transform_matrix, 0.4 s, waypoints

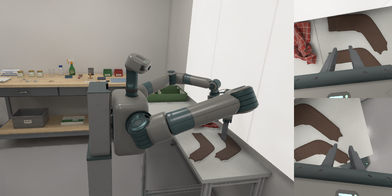R 614 -39 955, 0 0 -100, -53 -85 0, 39. L 703 217 953, 17 0 -99, -3 -100 0, 40. Base. Camera -87 -1003 1536, 21 93 -31, 98 -21 4
right matrix: 0.850 -0.527 -0.004 0.614 -0.527 -0.850 -0.002 -0.039 -0.002 0.004 -1.000 0.955; gripper: 0.039
left matrix: 0.985 -0.025 0.170 0.703 -0.025 -1.000 -0.005 0.217 0.170 0.001 -0.985 0.953; gripper: 0.040
base: 0.000 0.000 0.000

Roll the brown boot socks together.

right matrix: 0.528 -0.849 0.000 0.661 -0.849 -0.528 0.002 0.004 -0.002 -0.001 -1.000 0.834
left matrix: 0.947 -0.097 0.307 0.816 -0.092 -0.995 -0.031 0.243 0.309 0.001 -0.951 0.830
